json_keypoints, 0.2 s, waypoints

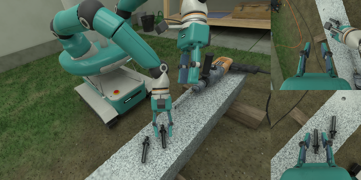R 672 -160 323, 42 -42 -80, -71 -70 0, 36. L 709 -96 544, 30 -54 -79, -79 32 -52, 34. Camera 865 -382 762, -65 45 -61, 65 74 -15
{"right": {"points": [621.6, -109.6, 419.9, 691.3, -140.9, 323.3, 651.8, -180.0, 323.4]}, "left": {"points": [673.4, -31.7, 638.1, 687.8, -87.8, 529.6, 731.0, -105.1, 557.9]}}

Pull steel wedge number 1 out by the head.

{"right": {"points": [611.9, -99.0, 464.4, 681.4, -130.3, 367.6, 641.8, -169.4, 367.8]}, "left": {"points": [673.1, -31.7, 638.1, 687.6, -87.9, 529.6, 730.7, -105.1, 557.9]}}
